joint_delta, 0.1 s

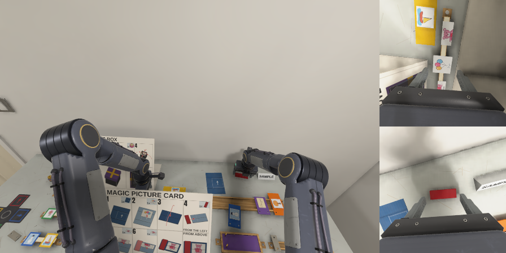R joints -1 70 -4 62 -28 36 21, 669 -184 36, 25 -1 -97, -4 -100 0, 86. L joints 14 40 -4 108 -34 31 -69, 428 305 73, 0 0 -100, -99 -14 0, 72. Torso joints 590. Base. Camera 60 17 818, 78 15 -61, 19 -98 0

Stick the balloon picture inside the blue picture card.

R506524496488499484501500
